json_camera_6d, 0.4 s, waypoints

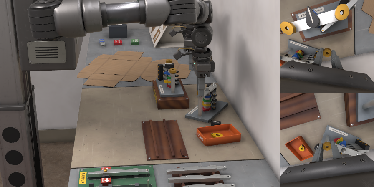R 217 -8 1686, 2 93 37, -4 -37 93, 25. L 212 -111 1874, 2 93 37, 40 -35 85, 25. Base. Camera 730, -2 -93 -37
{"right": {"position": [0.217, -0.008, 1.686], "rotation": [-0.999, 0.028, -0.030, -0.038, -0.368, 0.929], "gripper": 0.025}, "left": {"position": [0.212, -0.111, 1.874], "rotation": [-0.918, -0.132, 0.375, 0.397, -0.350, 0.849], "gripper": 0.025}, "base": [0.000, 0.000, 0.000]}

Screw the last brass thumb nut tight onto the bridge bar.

{"right": {"position": [0.217, -0.008, 1.686], "rotation": [-0.999, 0.028, -0.029, -0.037, -0.368, 0.929], "gripper": 0.040}, "left": {"position": [0.211, -0.111, 1.874], "rotation": [-0.918, -0.132, 0.375, 0.397, -0.350, 0.849], "gripper": 0.015}, "base": [0.000, 0.000, 0.000]}
